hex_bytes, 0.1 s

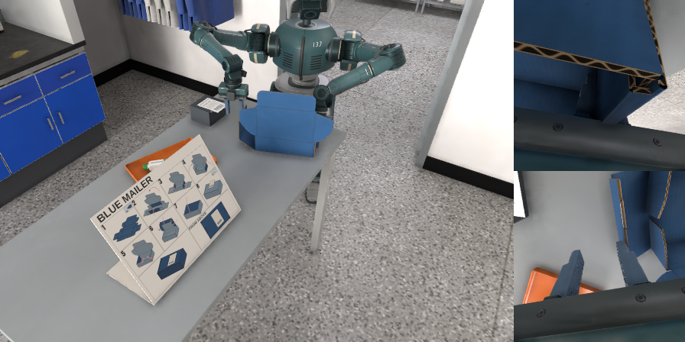R -93 840 1335, 0 100 0, 98 0 -20, 43. L 234 942 1250, -9 89 -46, 98 0 -20, 9. Base. Camera 964, 0 66 76, 100 0 0

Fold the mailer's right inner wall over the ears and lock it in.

80689A7E67F38037FF866800800800800800800EDB800800800
